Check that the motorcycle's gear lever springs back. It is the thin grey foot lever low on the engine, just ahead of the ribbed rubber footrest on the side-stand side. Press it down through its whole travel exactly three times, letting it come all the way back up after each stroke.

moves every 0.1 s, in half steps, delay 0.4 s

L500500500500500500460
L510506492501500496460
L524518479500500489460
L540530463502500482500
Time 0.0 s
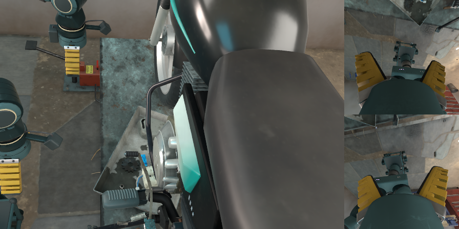C549 R440662344500600500514500401087e366601305 L453660430500600500514500401087e370606445

L555540451505500477460
L563544444505500473460
L565546443505500471460
L563544444503500471467
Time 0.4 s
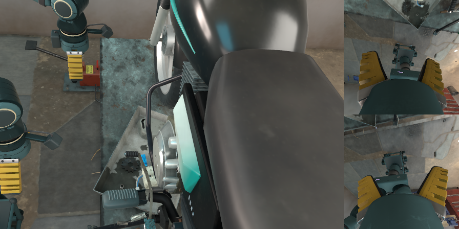C549 R440662344500600500514500401087e366601305 L456662427505600500514500401067e371606444

L563544444503500471500
L564546441505500471500
L564546441504500469500
L565544443504500469500
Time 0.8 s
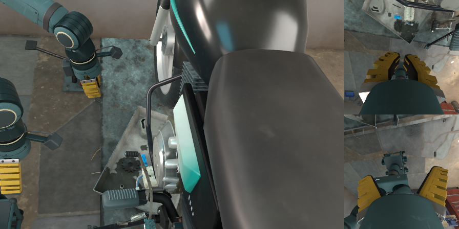C549 R440662344500600500514500401087e366601305 L470672415524597504514501401003e378608439

L563544444503500471500
L557542446503500473500
L552536454504500475500
L539524465502500482500
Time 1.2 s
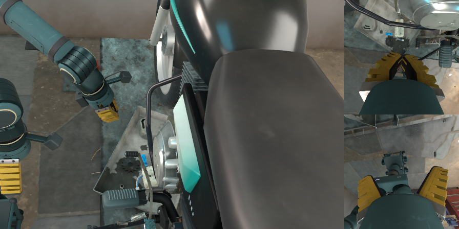C549 R440663344500600500514500401087e366601305 L484682402544589507515500401000e387612431

L526516476502500487500
L515510488501500491500
hold
L502500499
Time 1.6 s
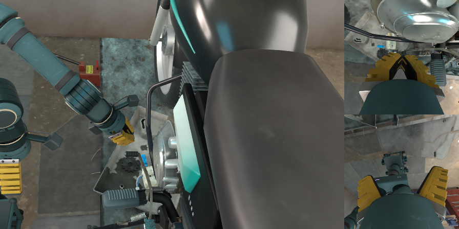C549 R440663344500600500514500401087e366601305 L496691391560580509515500401000e395617418

hold
hold
L503506501
L508516506
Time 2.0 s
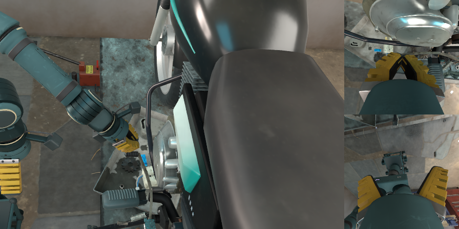C549 R440662344500600500514500401087e366601305 L499692389563577510515500401000e397619413

L509530507
L508538506
L505548502
L504552499
L502556495
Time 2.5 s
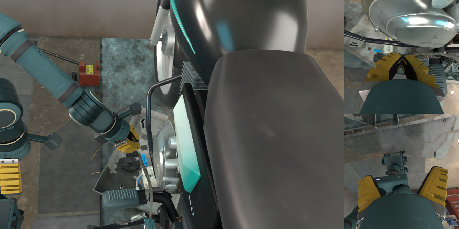C549 R440662344500600500514500401087e366601305 L500695390563577510515500401000e398620413

L502556493
L502558493
L502558493
L500556494
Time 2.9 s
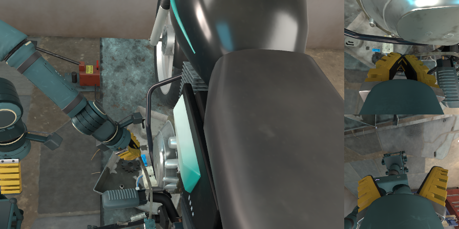C549 R440662344500600500514500401087e366601305 L501705390564577510515500401000e401624410

L500552494
L499548496
hold
hold
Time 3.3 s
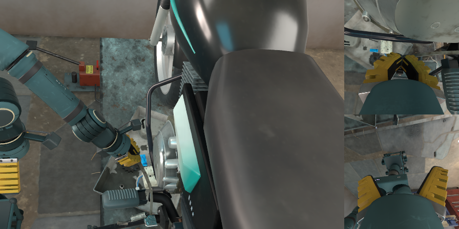C549 R439662344500600500514500401087e366601305 L502710389565575509515500401000e403627406

L497528499
L496508501
L495482504
L494466506
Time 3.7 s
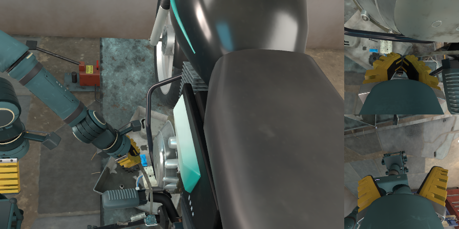C549 R439662344500600500514500401087e366601305 L502711389565575509515500401000e403627405

L496464506
L499466503
L500474500
Le500498511
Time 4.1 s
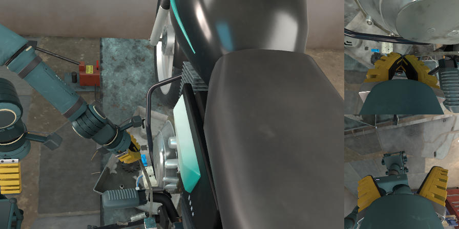C549 R440662344500600500514500401087e366601305 L501706390564576510515500401000e402625408

L500514500
L502534499
L503550497
L502560493
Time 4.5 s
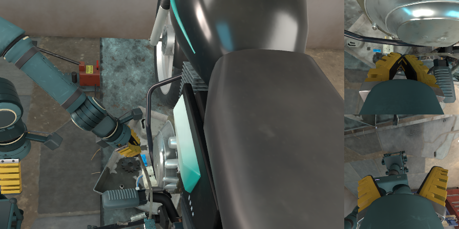C549 R440662344500600500514500401087e366601305 L501700390563577510515500401000e400622411

L501566491
L501566491
L500558494
hold
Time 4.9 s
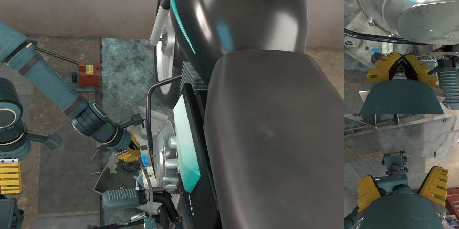C549 R439662344500600500514500401087e366601305 L501706390564576510515500401000e402625410

L497530499
L496508501
L495484504
L494466506
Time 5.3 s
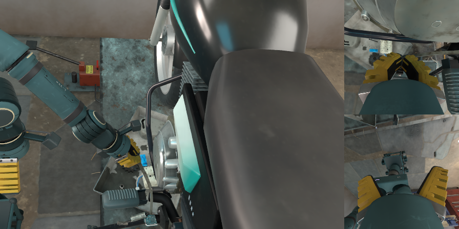C549 R439662344500600500514500401087e366601305 L502711389565575509515500401000e403627405

L496462506
L499466503
L500474500
L500492500
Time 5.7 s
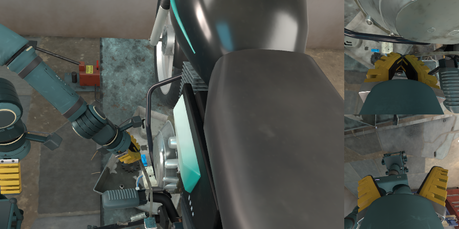C549 R440663344500600500514500401087e366601305 L501706390564576510515500401000e402625408

L500514500
L502532499
L502550495
L504560492
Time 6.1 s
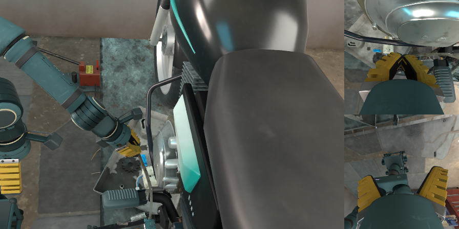C549 R440662344500600500514500401087e366601305 L501700390563577510515500401000e400622412

L501566491
L501566491
L500558494
L499550496
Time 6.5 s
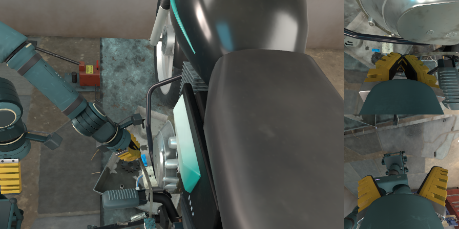C549 R439662344500600500514500401087e366601305 L501706390564576510515500401000e402624409

L499548496
hold
hold
L497528499
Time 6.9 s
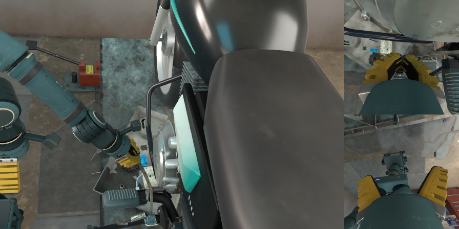C549 R439662344500600500514500401087e366601305 L502711389565575509515500401000e403627405

L496508501e501498515
L495484504
L494464506
L493448505
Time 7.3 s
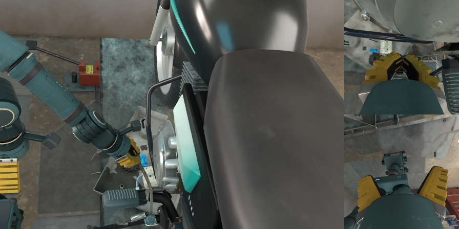C549 R439662344500600500514500401087e366601305 L502711389565575509515500401000e403627405

L488434502500500500540
L469422496500500500540
L444422492500500500540
L424430489500500500540
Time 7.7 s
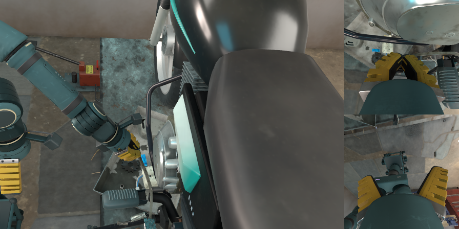C549 R440662344500600500514500401087e366601305 L501703390563577510515500401000e401624410

L412442486500500500540
L408454486498500501540
L409460488500498500535
L418470491
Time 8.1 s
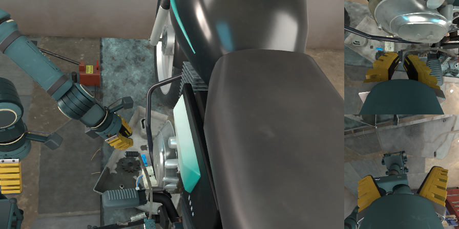C549 R440662344500600500514500401087e366601305 L492687389564576510515500401023e392616414

L435478491501500502500
L458486494
L475492496
hold
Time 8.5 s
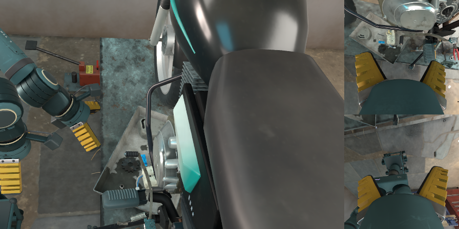C549 R440662344500600500514500401087e366601305 L472677386564576509515500401087e376605418

hold
hold
hold
L500500500
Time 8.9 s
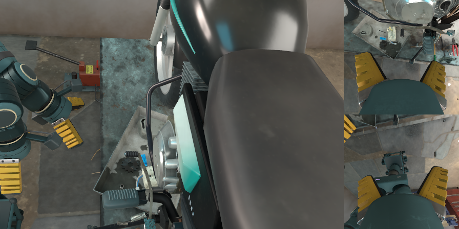C549 R440662344500600500514500401087e366601305 L464674385564577509514500401087e368601421

hold
hold
hold
hold
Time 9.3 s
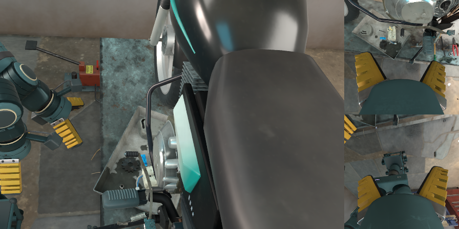C549 R440662344500600500514500401087e366601305 L464674385563577509515500401087e368601421

hold
hold
hold
hold
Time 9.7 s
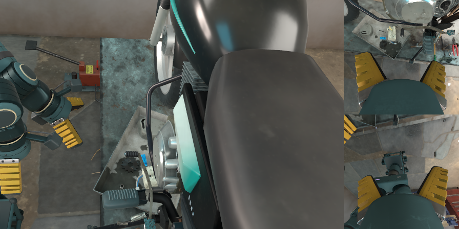C549 R440662344500600500514500401087e366601305 L464674385563577509515500401087e368601421

hold
hold
hold
hold
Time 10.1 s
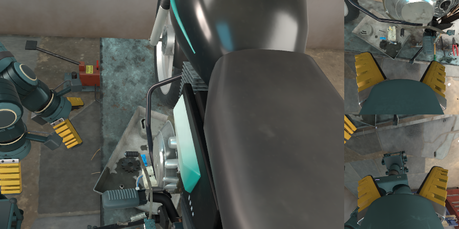C549 R440662344500600500514500401087e366601305 L464674385563577509515500401087e368601421

done
